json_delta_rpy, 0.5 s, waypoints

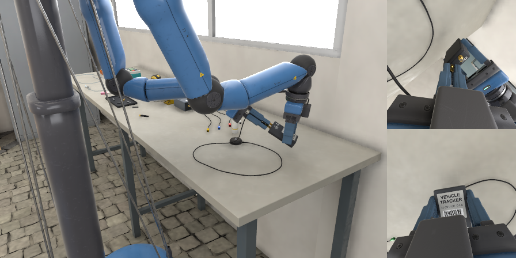R 528 -243 68, -5 9 -99, -82 -58 -1, 54. L 472 -188 106, 50 -71 -51, 66 -7 75, 7. Base. Camera -197 -911 477, 45 81 -37, 86 -50 -4

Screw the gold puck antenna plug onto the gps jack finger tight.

{"right": {"position": {"x": -0.2, "y": 0.0, "z": -0.1}, "grip": 0.48}, "left": {"position": {"x": 0.3, "y": 0.5, "z": 0.2}, "rotation": {"roll": 43.5, "pitch": -29.2, "yaw": -44.1}, "grip": 0.00}, "base": {"forward": 0.1, "left": 0.1, "turn_left": 0.0}}
